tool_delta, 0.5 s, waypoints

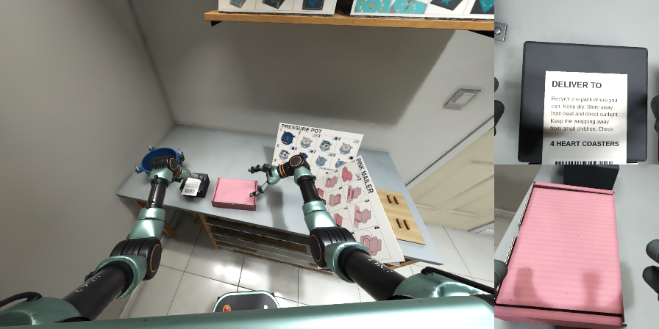R 26 645 464, -80 59 8, 0 -13 99, 111, tips 0 -65 146, 12 63 147, -12 62 147. L -291 681 512, 10 90 41, 99 -6 -11, 122, tips 0 70 148, 12 -70 148, -12 -68 149. Base. Head -3 48. Camera 1580, 0 75 67, 100 0 0

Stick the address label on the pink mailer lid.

R500500500500500500485t500507499i500492499m500490499 L493484471488521535489t500505498i500520498m500516497
